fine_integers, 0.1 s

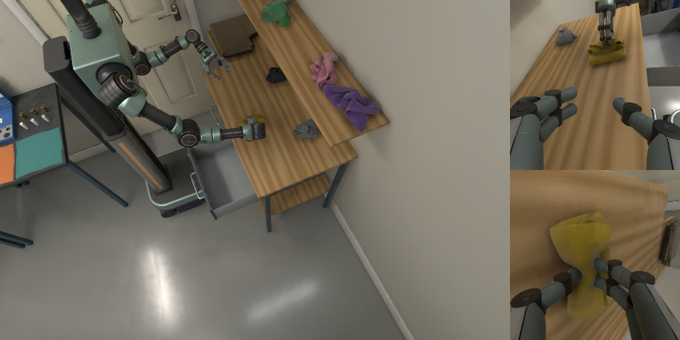R 559 -214 847, 7 70 -71, 4 71 71, 12, tips 0 -25 145, 12 5 146, -12 3 146. L 509 80 960, 35 -74 -57, -92 -17 -34, 44, tips 0 31 145, 12 -30 147, -12 -30 146. Base. Camera 321 -1107 2148, 11 43 -90, 93 -36 -6
55937,-21431,84749,957,28530,11772,1167,0,-2485,14473,1152,507,14609,-1151,277,14567,50857,7953,96013,17982,-17890,12388,4434,0,3125,14534,1152,-3016,14656,-1152,-3023,14634,0,0,0

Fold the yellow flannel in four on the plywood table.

55931,-21459,84686,973,28542,11763,0,0,-1435,14173,1152,559,14410,-1151,527,14367,50878,7937,96005,17982,-17887,12387,4444,0,3134,14531,1151,-3027,14650,-1152,-3066,14626,-11,0,0
